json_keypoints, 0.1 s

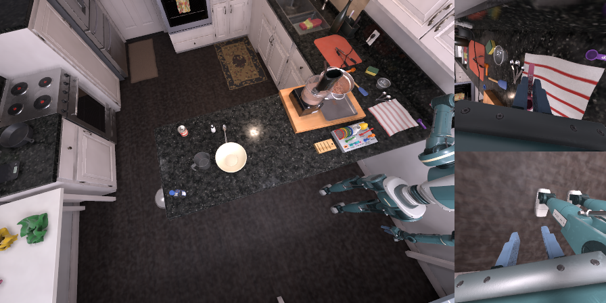R 3 -334 478, -8 26 -96, -21 94 28, 40. L 541 449 1115, 24 66 -71, -16 -69 -70, 10. Base. Camera -1187 526 2173, 11 31 -94, 89 -46 -4
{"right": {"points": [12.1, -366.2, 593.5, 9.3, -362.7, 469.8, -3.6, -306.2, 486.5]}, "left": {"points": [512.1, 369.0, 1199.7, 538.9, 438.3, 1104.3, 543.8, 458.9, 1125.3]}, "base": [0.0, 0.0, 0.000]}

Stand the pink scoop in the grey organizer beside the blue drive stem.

{"right": {"points": [11.7, -366.1, 593.6, 9.1, -362.7, 469.9, -3.8, -306.1, 486.5]}, "left": {"points": [511.6, 368.2, 1199.6, 537.1, 438.7, 1105.0, 542.6, 456.4, 1123.2]}, "base": [-0.3, 0.0, 0.000]}
